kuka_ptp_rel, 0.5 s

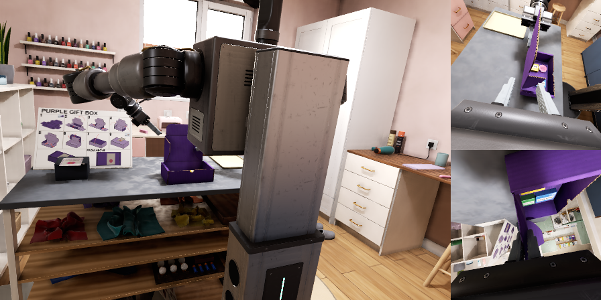R joints 75 21 -100 64 -26 38 54, 604 -8 934, -5 86 -50, -100 -6 0, 8. L joints 76 37 -70 69 -72 25 36, 603 192 1013, 2 -73 -68, -100 -3 1, 44. Torso joints 771. Base. Camera -635 380 1238, 89 -39 -23, -38 -92 9

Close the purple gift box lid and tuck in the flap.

R: PTP_REL {A1 -0.03, A2 -0.20, A3 -0.04, A4 -0.18, A5 -0.01, A6 -0.04, A7 0.01}
R: GRIP(7.2)
L: PTP_REL {A1 16.31, A2 -14.32, A3 -18.88, A4 -8.69, A5 3.97, A6 4.24, A7 11.41}
